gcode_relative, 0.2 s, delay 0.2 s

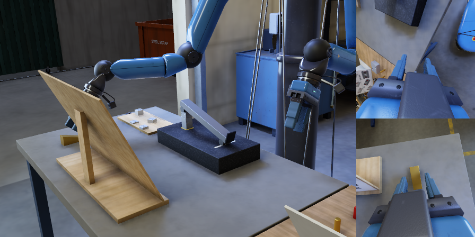R 591 -546 57, 62 -18 -77, -28 -96 0, 48. L 371 158 104, 46 -9 -88, -87 16 -47, 48. Base. Camera 1398 504 494, -76 -56 -32, -58 81 -5

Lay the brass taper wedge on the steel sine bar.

T1 G91 G1 X3.8 Y-0.9 Z-11.8
